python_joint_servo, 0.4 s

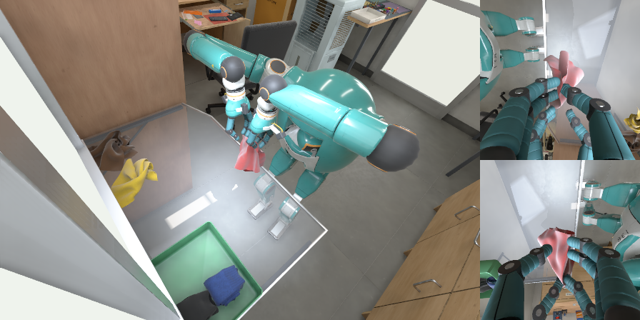R joints 108 83 -51 134 119 -83 -96, 348 -140 983, -3 29 -96, -100 7 5, 22, tips 0 -20 145, 12 19 147, -12 19 147. L joints 147 40 -87 106 -55 77 88, 351 -62 1002, -7 -6 -100, 99 -9 -6, 0, tips 0 8 146, 12 -8 146, -12 -7 147. Torso joints 380. Base. Camera 814 228 1574, -50 -38 -78, -71 69 12
right.servo_j([1.880, 1.457, -0.890, 2.335, 2.071, -1.456, -1.673])
right.gripper.move(0.022)
right.move_thumb(0.000, -0.020, 0.145)
right.move_index(0.012, 0.019, 0.147)
right.move_middle(-0.012, 0.019, 0.147)
left.servo_j([2.572, 0.702, -1.511, 1.845, -0.956, 1.352, 1.530])
left.gripper.move(0.000)
left.move_thumb(0.000, 0.008, 0.146)
left.move_index(0.012, -0.008, 0.146)
left.move_middle(-0.012, -0.007, 0.147)
torso.move(0.380)
base.move(0.000, 0.000, 0.000)

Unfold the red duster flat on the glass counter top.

right.servo_j([1.918, 1.452, -0.917, 2.292, 2.087, -1.414, -1.705])
right.gripper.move(0.040)
right.move_thumb(0.000, -0.029, 0.145)
right.move_index(0.012, 0.028, 0.147)
right.move_middle(-0.012, 0.028, 0.147)
left.servo_j([2.571, 0.760, -1.500, 1.838, -0.944, 1.391, 1.482])
left.move_thumb(0.000, -0.017, 0.131)
left.move_index(0.012, 0.009, 0.138)
left.move_middle(-0.012, 0.012, 0.137)
torso.move(0.378)
